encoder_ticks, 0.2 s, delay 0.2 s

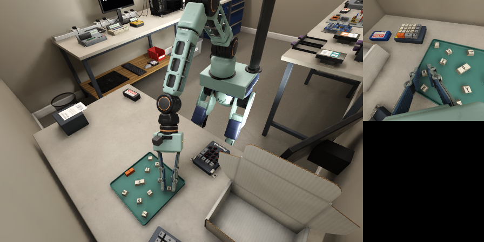R joints -5 40 -1 101 90 17 71, 689 134 35, 57 33 -75, 50 -87 -1, 24. Torso joints 322. Base. Camera 888 382 642, -55 -45 -70, -58 81 -7
1988,2506,2040,3203,3069,2239,2858,24,322,0,0,2048

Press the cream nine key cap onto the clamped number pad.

1988,2506,2040,3203,3069,2240,2857,7,322,0,0,2048
